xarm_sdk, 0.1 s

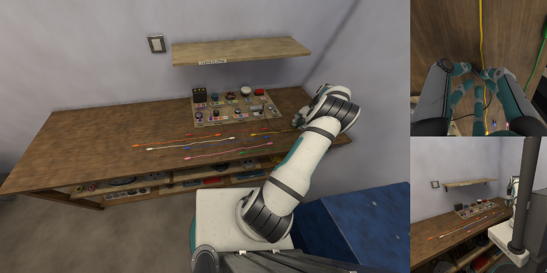R 583 -452 35, -2 2 -100, -63 78 3, 38, tips 0 -36 146, 17 -6 146, 13 18 146, -13 18 146, -17 -6 147. Base. Camera 15 182 724, 58 -2 -81, -3 -100 0
arm.set_servo_cartesian([583.1, -451.8, 34.7, 178.5, 0.0, -141.2])
arm.set_gripper_position(203)
arm.move_thumb(0.0, -36.4, 146.3)
arm.move_index(17.4, -5.8, 146.4)
arm.move_middle(12.9, 17.7, 146.4)
arm.move_ring(-13.1, 18.1, 146.3)
arm.move_little(-17.1, -6.0, 146.7)
base.move(0.0, 0.0, 0.0)

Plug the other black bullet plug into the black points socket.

arm.set_servo_cartesian([583.0, -451.6, 25.3, 178.5, 0.0, -141.3])
arm.move_thumb(0.0, -37.1, 146.1)
arm.move_index(17.2, -5.9, 146.4)
arm.move_middle(12.9, 17.9, 146.4)
arm.move_ring(-13.1, 18.2, 146.2)
arm.move_little(-17.0, -6.0, 146.7)
base.move(0.2, 0.0, 0.0)
